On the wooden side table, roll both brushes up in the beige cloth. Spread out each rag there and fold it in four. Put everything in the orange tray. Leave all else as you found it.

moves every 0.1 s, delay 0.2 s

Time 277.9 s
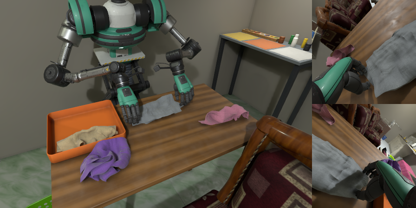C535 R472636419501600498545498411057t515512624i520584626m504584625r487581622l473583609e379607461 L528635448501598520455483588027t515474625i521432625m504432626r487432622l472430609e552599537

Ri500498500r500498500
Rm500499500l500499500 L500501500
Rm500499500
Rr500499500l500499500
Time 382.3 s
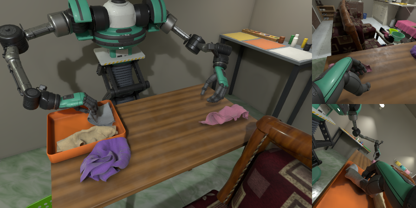C535 R427628414545587521579450536002t516542622i521558625m504559624r487556622l473557609e346563455 L554615429443581484455486588032t515477624i521430626m504430625r487430622l472427609e558592540

R479506490499500502500
R479504489498500503500
R478503489498500504500
R478503490498500505500
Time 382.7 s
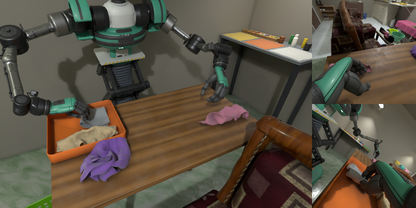C535 R418630410545587520579451536002t516542622i521558625m504559624r487556622l473557609e347563454 L554615429443581484455486588032t515477624i521430626m504430625r487430622l472427609e558592540

R478502490498500506500
R479502490497500507500
R480501490497500507500
R481500491496500508500
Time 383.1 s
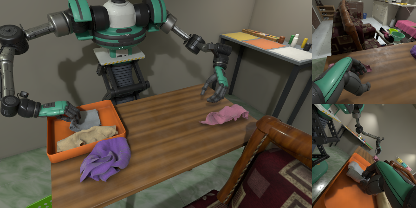C535 R410632407540590518582456537002t516541622i521558625m504559624r487556622l473557609e347562454 L554615429443581484455486588032t515477624i521430626m504430625r487430622l472427609e558592540

R482500491495500509500
R485500493495500509500
R488500494497500508500
R493499497498500505500
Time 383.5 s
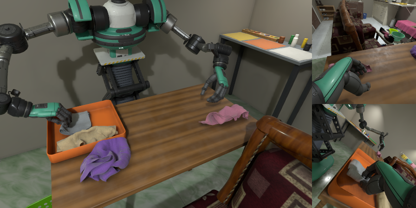C535 R401632402528595512587470540002t516541622i521558625m504559624r487556622l473557609e346561455 L554615429443581484455486588032t515477624i521430626m504430625r487430622l472427609e558592540

hold
hold
R500500500
hold
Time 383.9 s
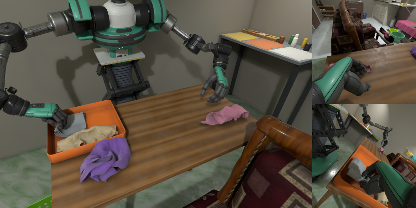C535 R398632401522597510588476540002t516541622i521558625m504559624r487556622l473557609e345560456 L554615429443581484455486588032t515477624i521430626m504430625r487430622l472427609e558592540

hold
R501500501
Ri500496499
Rt500503499i500497499m500499500r500501500l500501500
R501499500500499500500t500495501i500502500m500502501r500504500l500505500
Rt499490502i500505501m500504501r500508500l500507500
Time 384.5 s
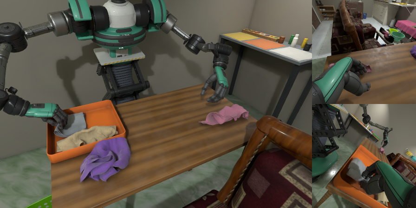C535 R399633401522597510588476540002t516541622i521558625m504559624r487556622l473557609e345560456 L554615429443581484455486588032t515477624i521430626m504430625r487430622l472427609e558592540

Rt499490502m500503501r500506500
R500500501t500490501i500507500m500506500r500507500l500507500
Ri500505500m500504500
Ri500503500
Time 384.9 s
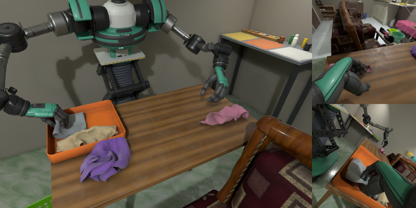C535 R399632401522597510588476541017t515531624i521563625m504563625r487564622l472565609e345560455 L554615429443581484455486588032t515477624i521430626m504430625r487430622l472427609e558592540

R500500500t500497500
hold
R500498500t500495500i500502500m500502500r500502500l500502500
R498489499499500503500
R498480499497500506500t500495500i500503500m500503500r500503500l500503500
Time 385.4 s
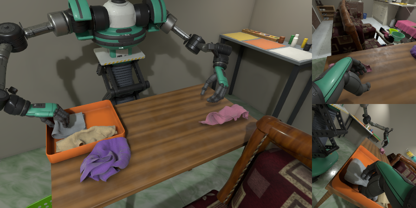C535 R399632401522597510588476541024t515527624i521566625m504566625r487567622l472569609e345560455 L554615429443581484455486588032t515477624i521430626m504430625r487430622l472427609e558592540

R499475499497502506500t500498500
R502475499498505504500i500502500m500502500r500502500l500502500
R505476497499509503500
R507478496500511502500t500499500i500502500m500502500r500502500l500502500
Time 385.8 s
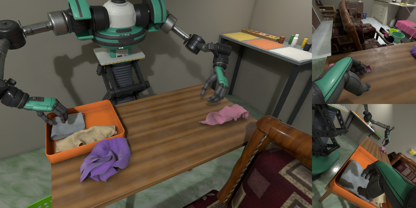C535 R398624400515599507590483539031t515523624i521569625m504569625r487570622l472572609e342557458 L554615429443581484455486588032t515477624i521430626m504430625r487430622l472427609e558592540

R508480495500513501500
R509482494500514500500l500502500
R510484493500514500500
R512487492500514500500i500501500m500501500r500501500
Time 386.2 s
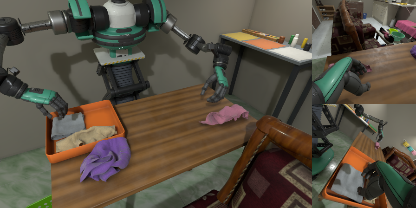C535 R402616398514599504596486523034t515522624i521571625m504571625r487572622l472574609e340555462 L554615429443581484455486588032t515477624i521430626m504430625r487430622l472427609e558592540

R513488490501515500500
R514488488501517500500t500499500m500501500l500501500
R515488487501518500500
R516489486501518499500t500499500i500501500m500501500r500501500l500501500
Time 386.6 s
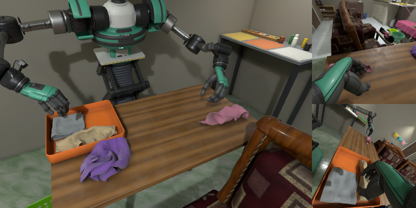C535 R407611394514599502599486502035t515522624i521572625m504572625r487573622l472574609e339554463 L554615429443581484455486588032t515477624i521430626m504430625r487430622l472427609e558592540

R518490485502518499500
R518491484502518499500t500499500l500501500
R517491484502518499500
R517492485502517499500t500499500i500501500m500501500r500501500l500501500
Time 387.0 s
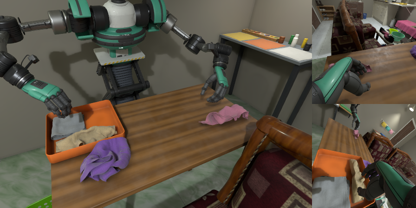C535 R413607389515599502597486480037t515521624i521573625m504573625r487573622l472575609e340554462 L554615429443581484455486588032t515477624i521430626m504430625r487430622l472427609e558592540

R516494486502516499500
R515495486501515499500t501499500l500501500
R513496488501513499500
R510497490501511500500e505497493
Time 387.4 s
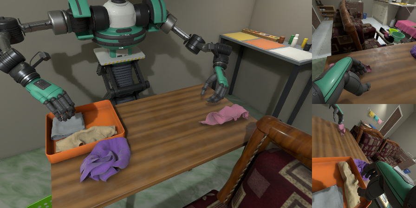C535 R420604382516599501588486455038t515520624i521574625m504574625r487574622l472576609e342555459 L554615429443581484455486588032t515477624i521430626m504430625r487430622l472427609e558592540

R506498494
hold
hold
hold
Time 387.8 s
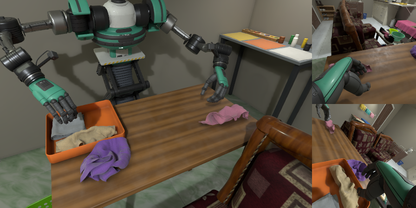C535 R423603379516599501583486446039t515520624i521574625m504574625r487574622l472577609e344554457 L554615429443581484455486588032t515477624i521430626m504430625r487430622l472427609e558592540

R502501494500502500500
R505502486500504500500i500499500l500499500
R507503480500506501500
R508503477500506502500r500499500
R509504475500506502500t500501500m500499500
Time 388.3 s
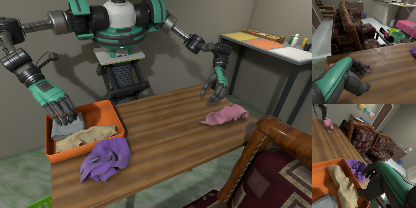C535 R424604376516599500581487444039t515520624i521574625m504574625r487574622l472576609e346554454 L554615429443581484455486588032t515477624i521430626m504430625r487430622l472427609e558592540

R510505474499506502500t500500501m501500500
R511507473499506502500t500504500i500497500m500499500
R512508473499506502500t500501500i500499500m500499500l500499500
R512508474500505502500
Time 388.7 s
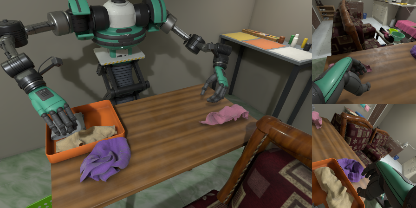C535 R428606365513599499577489437038t515520624i521573625m504573625r487574622l472576609e354556447 L554615429443581484455486588032t515477624i521430626m504430625r487430622l472427609e558592540

R512509475499504502500r500499500
R512510476499504503500e527501484
R513513476499503503500i500499500l500499500e529501486
R514514476499502503500t500501500m500499500
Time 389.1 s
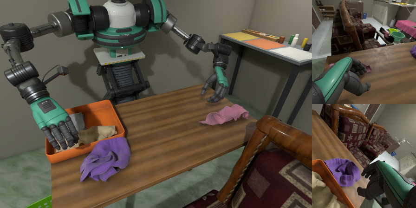C535 R433610355511599498573491432036t515521624i521572625m504572625r487573622l472575609e365557440 L554615429443581484455486588032t515477624i521430626m504430625r487430622l472427609e558592540

R514517478499502503500t499500500m501500500
R513516481498502503500t500504500i500498500m500499500
R510513485498502503500t500501500i499500500
R506508491i500501500
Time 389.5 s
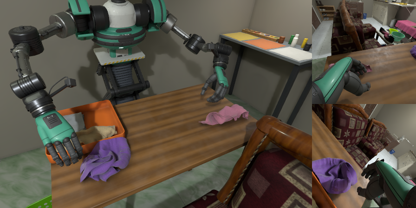C535 R438616345506600497571494430035t515522624i521571625m504572625r487573622l472574609e378560435 L554615429443581484455486588032t515477624i521430626m504430625r487430622l472427609e557592540

Ri500501500
Rt500499500
hold
hold
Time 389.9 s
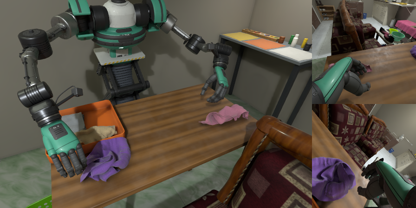C535 R440619342504600496570494429033t515523624i521571625m504571625r487573622l472574609e382561434 L554615429443581484455486588032t515477624i521430626m504430625r487430622l472427609e557592540

hold
R501502499499496499500
R502506498499491498500t500499500i500501500m500501500
R503511498498488498500
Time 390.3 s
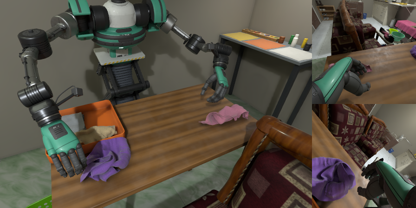C535 R440619342504600496570494429034t515522624i521571625m504571625r487573622l472574609e382561434 L554615429443581484455486588032t515477624i521430626m504430625r487430622l472427609e557592540

R504513498498488498500l501501500
R503514498498490498500
R502514499498491498500
R501517500499494498500
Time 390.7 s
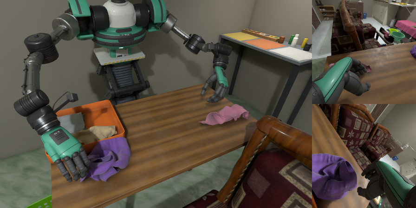C535 R442624341509599494581490442036t515522624i521572626m504572625r487573622l473575609e389566433 L554615429443581484455486588032t515477624i521430626m504430625r487430622l472427609e557592540

R501519500499496498500
R500519500499497499500
R500516500
R500510501500499500500
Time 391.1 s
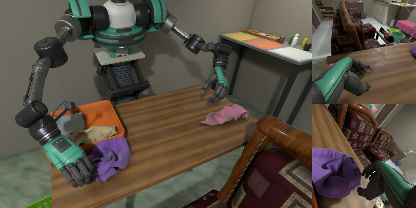C535 R442631341511599493584487448036t515522624i521572626m504572625r487573622l473575609e395569433 L554615429443581484455486588032t515477624i521430626m504430625r487430622l472427609e557592540

hold
R500500500
hold
hold
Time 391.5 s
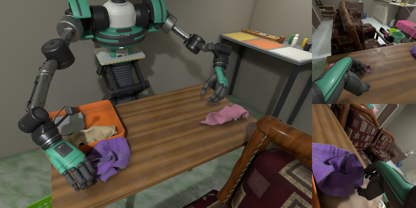C535 R442634341512599493585486449036t515522624i521572626m504572625r487573622l473575609e402570434 L554615429443581484455486588032t515477624i521430626m504430625r487430622l472427609e558592540

R500499500
hold
hold
hold
R500499500
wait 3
R499499502t500501500i500499500r500497500l500497500
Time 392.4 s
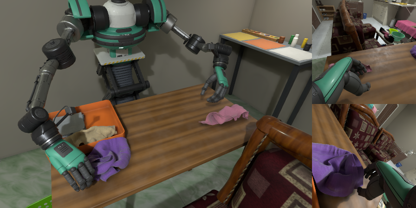C535 R442634341512599493585486449036t515522624i521572626m504572625r487573622l473575609e402570434 L554615429443581484455486588032t515477624i521430626m504430625r487430622l472427609e557592540

R498499503t500506499i500497499m500499499r500494500l500494500
R496500503t500502500i500497500m500498500r500497500l500499500
R498500503t500504500i500495500m500496500r500494500l500496500
R498500503l500495500
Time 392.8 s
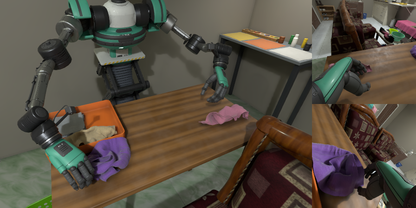C535 R442634341512599493585486449031t515525624i521570625m504571625r487568622l473571609e397571434 L554615429443581484455486588032t515477624i521430626m504430625r487430622l472427609e557592540

R498500503t500503500i500495500m500496500l500495500
Rt500503500i500496500m500496500l500497500
Rt500504500m500496500
Rm501500500r500497500l500496500
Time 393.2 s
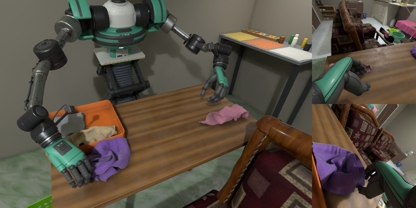C535 R441634342511599493585487449024t515527624i521565625m504567625r487564622l473567610e393571434 L554615429443581484455486588032t515477624i521430626m504430625r487430622l472427609e557592540

Rt501508499i500496499m500499500r500496500l500495500
Rt501512497i500493498m500497499r500495500
Ri500493498l500497500
Rt500507497i500495499m500496499r500497499l500498500
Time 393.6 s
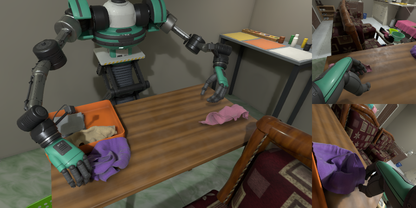C535 R441634342512599493585487449012t516535623i521560624m504564625r487560622l473562610e393571434 L554615429443581484455486588032t515477624i521430626m504430625r487430622l472427609e557592540

Rl500498500
Rt500502500i500498500
Rt500502500m500499500r500499500l500499500
Rl500499500
Rt500503499i499497499m500498500r500498500l500498500
hold
Ri500496499
Rm500499500l500499500
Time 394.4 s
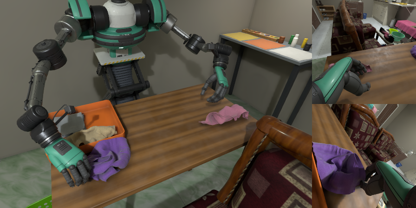C535 R441634342512599493585487449000t516542621i521556624m504558624r487555621l472557610e393571434 L554615429443581484455486588032t515477624i521430626m504430625r487430622l472427609e557592540

Rt501504499r500499500
hold
Ri499496499m500499500l500499500
hold
Rr500499500
R500498500t501505499i500495499m500499500l500499500
R500490501500501499500 L500498501499500500500
R501482502499503499500i500495498r500499500 L499497501498500501500
R502474503499504499500t501506498i500494498m500498500r500498500l500499500e473487501 L499495502497500502500
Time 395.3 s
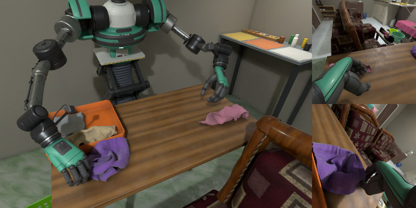C535 R441633342512599493585486449000t516542622i521555625m504557624r487554621l472555610e391571434 L554615429443581484455486588032t515477624i521430626m504430625r487430622l472427609e558592540

R504470504499505499500e475484501 L498495502496499503500
R504466504499505498500l500499500e477483501 L499495503495499503500
R505466505499505498500t500507498 L498495503496500504500
R505466505500505498500i499493498l500499500 L498494502496500503500
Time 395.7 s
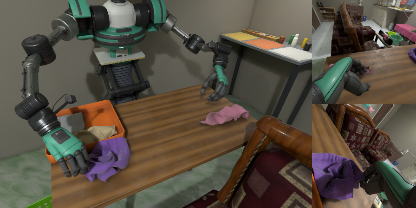C535 R442623343513599491582485444000t516542622i521555625m504556624r487552621l472555610e383567435 L553613429441578480455489588032t515477624i521430626m504430625r487430622l472427609e558593542

R506467505500504499500 L498494502496500503500
R506468506499504499500m500498500r500499500l500499500 L498496503496500503500
R507469507499504499500t501508497 L498495503496500503500m500499500r500499500e501499507
R507470508499504499500i499492497l501499500 L498496502497500503500
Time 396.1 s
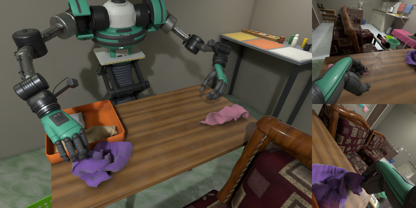C535 R445608345514598489577482439000t516542623i521555625m504555624r487552621l472553610e375559436 L552611430437574475455492589032t515477624i521430626m504430625r487430622l472427609e557594545

R509470508499503499500r500499500 L498495502497500502500
R509470509498504499500 L498496503497501502500
R511470510498504499500 L498496503496501502500i500499500
R511470511498504499500l500499500e494485502 L498495503496501503500
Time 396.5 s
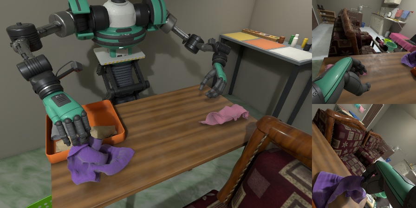C535 R448596349515598486573480435000t515542623i520555625m504555625r487550621l473553610e372554437 L552609431435571472456494590032t515477624i521430626m504429625r487429622l472427609e557594548

R512471512498503500500 L497495503497501503500
R512471513498503500500 L497496503497501502500
R513471513498504500500 L498495502497501502500t500501500l500499500
R513472513498504500500 L498496503497501502500
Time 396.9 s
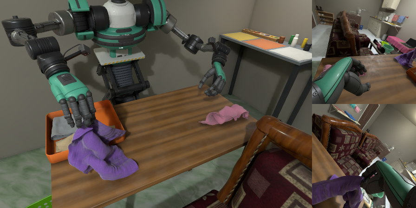C535 R453584353514597483570478432000t515542623i520555625m504555625r487550621l473552610e370549438 L550607432432567470457497590033t515477624i521429626m504429625r487429622l472427609e557595550

R514473514498504500500 L497496503497502503500
R514474514499503500500 L497496503497502503500
R514474514499503500500 L498495502497501503500m500499500r500499500
R514475515499504501500 L498496503498501503500
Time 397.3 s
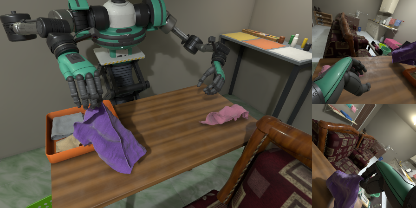C535 R458573358513597479566476429000t515542623i520555625m504555625r487550621l473552610e370545438 L549605433429563469459500591034t515478624i521429626m504429625r487429622l472426609e556596551

R515475516499504501500e507486499 L497497503498501503500
R517475517499504501500e509484499 L497496503497501502500
R517475517499504501500 L497496502497501502500
R519476519500504501500 L497496503498501503500
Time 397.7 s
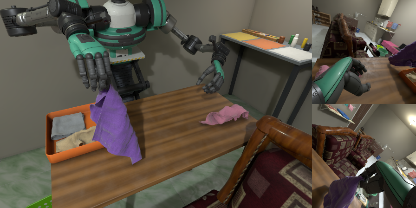C535 R464563364511597477562475426000t515542623i520555625m504555625r487550621l473552610e373540437 L548604434426559467460501592034t515478624i521429626m504428625r487428622l472426609e556597552

R518477520500504501500 L497498503498501503500
R520478521499504501500 L497497502498501503500
R520478521499504501500 L497497502498501503500t500501500i500499500l500499500
R519478521499504500500 L497497503498502503500
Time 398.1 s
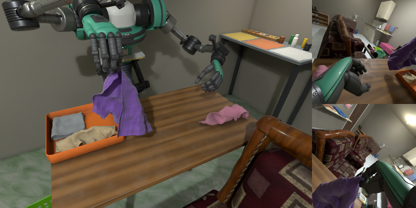C535 R472554372508597476558476422000t515542623i520555625m504555625r487550621l473552610e378535437 L547603435424556466461503592034t515478624i521429626m504428625r487428622l472426609e555598553

R519479522500503500500 L497497503497502503500
R518480523500503501500e516485501 L497496503497501503500
R518480523500504501500e517483502 L497496503498501503500
R517481522499504501500e517483503 L497497503498501503500
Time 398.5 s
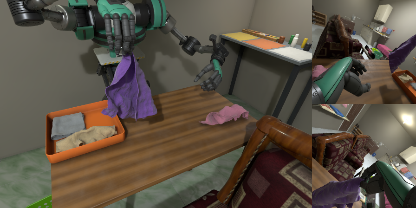C535 R479547380507597475555476420000t515542623i520555625m504555625r487550621l473552610e382532436 L546601435421552466463504593035t515478624i521428626m504428625r487428622l472425609e554599554

R516481523499503501500 L497496502498501503500
R515484524500503501500 L496498502497501504500
R515482525500503501500 L496495502497502504500
R514483527500503501500 L496496503497502504500
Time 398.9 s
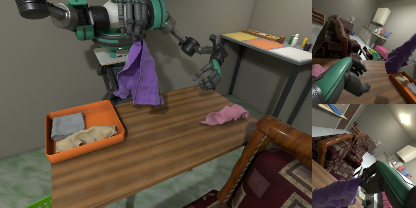C535 R486539390504596474551476417000t515542623i520555625m504555625r487550621l473552610e391524437 L545600437418546466464506593035t515478624i521428626m504428625r487428622l472425609e553601555

R513482530500503501500 L496496503497502505500
R512483531500503502500 L496496503497501505500
R512484530501503502500 L496496503497501505500
R511486529501503502500 L496496503497502505500
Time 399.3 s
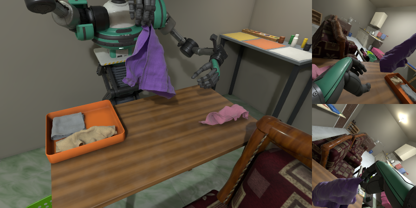C535 R491532401501596474548476415000t515542623i520555625m504555625r487550621l473552610e398518440 L543598438415540466466507594035t515478624i521428626m504428625r487428622l472425609e551603555

R509487527501503501500e514485509 L496497502497502505500
R507490523501502501500 L497498502498501504500
R505492518501502501500 L497498501498501503500
R503495511
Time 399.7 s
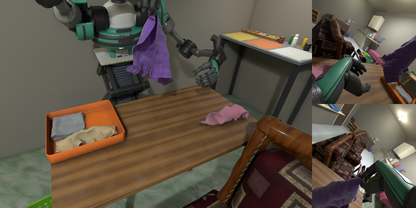C535 R495527412498597475545478413000t515542623i520555625m504555625r487550621l473552610e403513443 L541597439412533466467509594035t515478624i521428626m504428625r487428622l472425609e549605555

hold
hold
hold
hold
